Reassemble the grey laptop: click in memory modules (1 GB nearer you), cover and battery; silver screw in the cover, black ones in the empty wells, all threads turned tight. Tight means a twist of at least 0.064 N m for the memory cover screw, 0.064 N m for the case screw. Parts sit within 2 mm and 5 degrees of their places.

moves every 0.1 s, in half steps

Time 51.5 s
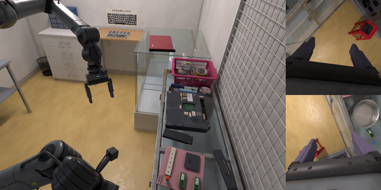C537 R479643314519593530592494462094e390618292 L454638420516592465411498454094e390543486

hold
B501500504
B503501514
B506503527
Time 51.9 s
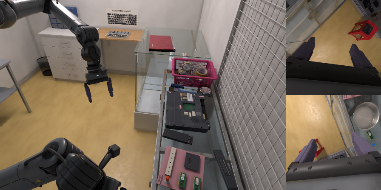C537 R480643316519593530593494463094e392618293 L453638422517592465412498452094e388543487

B510505540
B512506551
B514506560
B515507567
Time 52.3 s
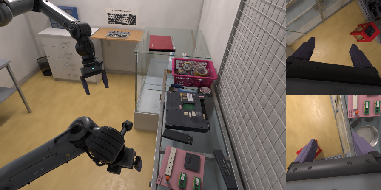C537 R490643341513593533598494481094e404618301 L444638441523592469422498438094e371543493

B517508571
B517508573
B517508572
B516508568
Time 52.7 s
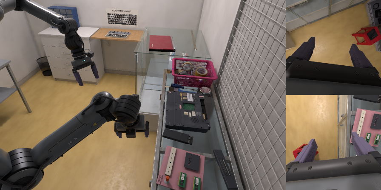C537 R495643375505593535600494503094e420618317 L428638461529592475438498422094e346543496

B514507562
B512506554
B510504544
B507503532
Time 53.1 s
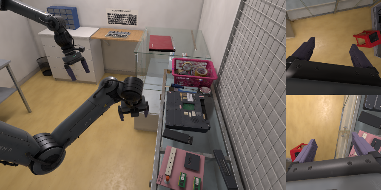C537 R494643398499593536598494518094e430618331 L415638474533592480451498413094e326543494

B504502518
B502502506
B503504500
B507510499
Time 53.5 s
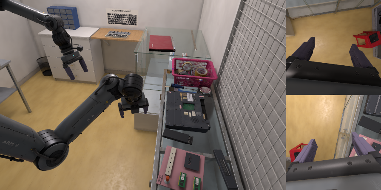C537 R493643402499593535598494520094e432618334 L413639476533592480453498412094e322543495

B513518500
B518524500
B522530500
B525536500
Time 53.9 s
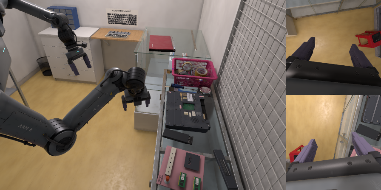C537 R496643416499593536598493520094e434618346 L415638490533592480452498412094e324543507

B528541500
B532545500
B535548500
B537551500
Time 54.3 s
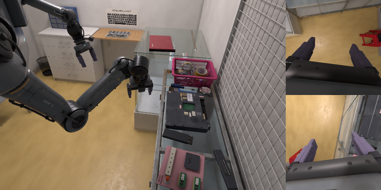C537 R500643442499593536598493520094e438618370 L420638516533592480452498412094e328543531

B538554500
B538556500
B538557500
B538556500
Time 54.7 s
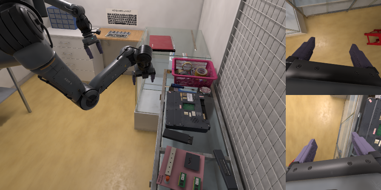C537 R505643472499593536598494520094e442618400 L424638546533592480452498412094e333543561

B538555500
B537554500
B535552500
B533548500
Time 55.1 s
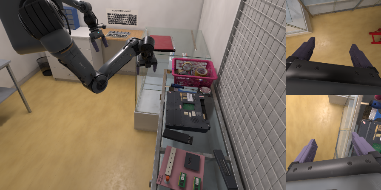C537 R509643501499593536598493520094e447618429 L428638574533592480452498412094e337543590

B530544500
B527540500
B524535500
B520529499
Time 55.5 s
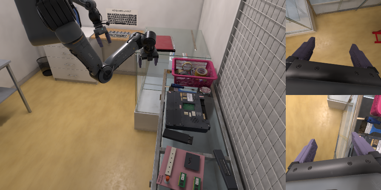C537 R512643521499593536598493520094e450618451 L432638595533592480452498412094e341543612

B515522499
B511516500
B507510501
hold
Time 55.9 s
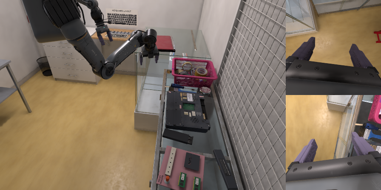C537 R513643529499593536598493520094e452618460 L433638603533592480452498412094e342543621

hold
B500500500
R502496500500502500500
R506484501501508498500
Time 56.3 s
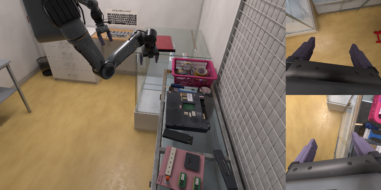C537 R514642528499593536598493519094e452618460 L433638602533592480452498412094e342543621

R514464497503518495500
R519442493506526492500
R518422491511534493500
R510410491515540494500
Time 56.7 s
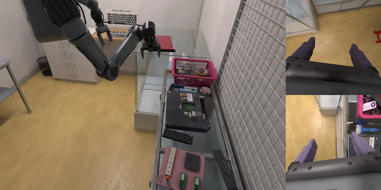C537 R517630527511591539599488500094e458617455 L433638602533592480452498412094e342543621

R500406492517542496500
R487410489522542499500
R476418487523538501500
R468432487522532505500
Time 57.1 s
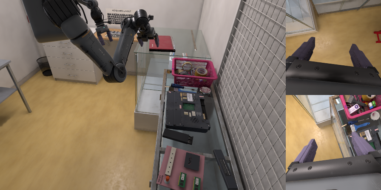C537 R514608524527583548593490464094e469615445 L433638602533592480452498412094e342543621

R466446488520526507500e532486463
R469460489516520508500e529486468
R477474491512512505500e519490477
R486488495507506502500
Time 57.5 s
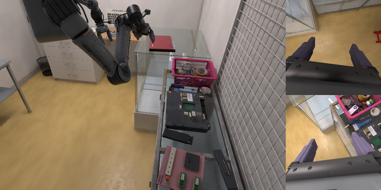C537 R508601522530579553588499452094e475612438 L433638602533592480452498412094e342543621

hold
hold
hold
R500498502
R504496501497496495500
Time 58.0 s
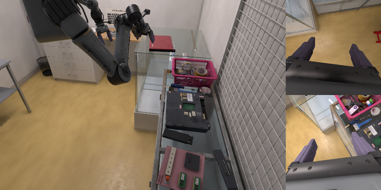C537 R508600522531579554587499451094e475612437 L433638602533592480452498412094e342543621

R509490502492488485500
R515484503490482476500
R520478505486478466500
R523472509480472460500
